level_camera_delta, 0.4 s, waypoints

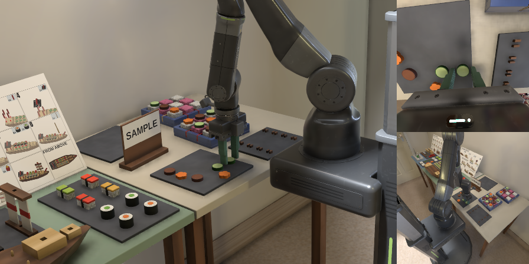R 40 775 1693, 1 100 0, 67 0 74, 38. Base. Camera 800, -2 38 93, 100 6 0

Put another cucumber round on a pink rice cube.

R500503501500500500493 B500500500
